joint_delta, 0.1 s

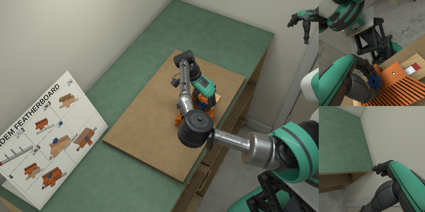R joints 108 71 -67 121 -104 96 -123, 477 -266 1088, -1 0 -100, 98 -18 -1, 96, tips 15 -12 123, 21 106 124, 4 106 125, -13 107 122, -28 104 102. L joints 121 50 -111 87 135 -103 -117, 452 239 957, 1 1 -100, 89 46 1, 25, tips 15 -26 125, 24 -69 126, 6 -63 125, -10 -43 56, -22 -41 51. Torso joints 197. Base. Camera -220 853 2109, 52 -32 -79, -52 -85 0

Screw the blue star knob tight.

L502509501507501509511502t500501500i500498500m500498500r500500500l501501501
